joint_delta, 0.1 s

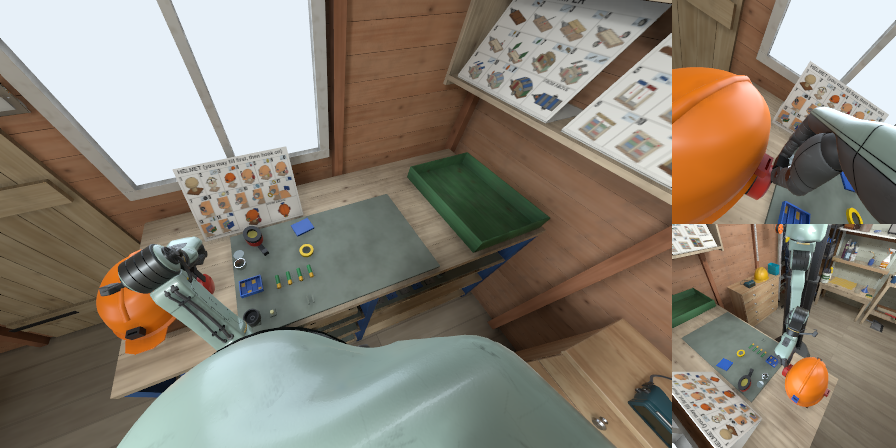R joints -18 18 129 -18 -111 25, 576 120 183, 4 9 -100, 95 -30 1, 3, tips 21 39 149, 22 69 150, 8 53 81, -13 50 72. Torso joints 586. Base. Head -36 52. Camera 91 -44 780, 50 -36 -78, -59 -81 0

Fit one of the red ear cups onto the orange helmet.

R492502496497501506497t501507498i500494498m500500500r500500500 B500500500 E501500
